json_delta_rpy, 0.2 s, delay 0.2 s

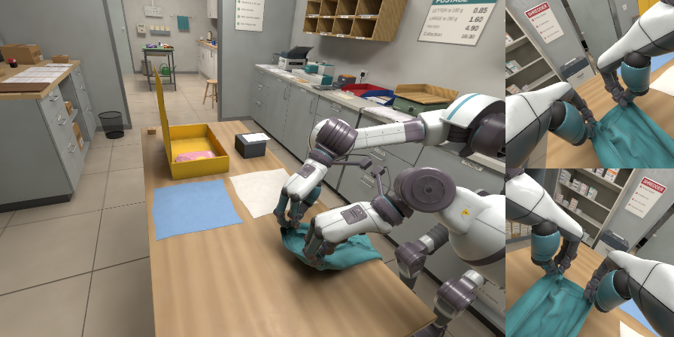R 903 -87 87, 9 12 -99, 98 19 11, 0, tips 15 61 147, 29 58 151, 5 72 156. L 904 17 87, 9 -12 -99, -98 16 -11, 0, tips 22 -53 151, 29 -69 154, 6 -63 151. Base. Camera 1214 284 525, -37 -78 -52, -92 38 7

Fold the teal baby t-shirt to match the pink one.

{"right": {"position": {"x": 8.5, "y": 0.2, "z": -1.2}, "rotation": {"roll": -0.1, "pitch": 0.5, "yaw": 0.0}}, "left": {"position": {"x": 9.2, "y": 0.3, "z": -1.5}, "rotation": {"roll": 0.3, "pitch": 0.7, "yaw": 0.0}}}
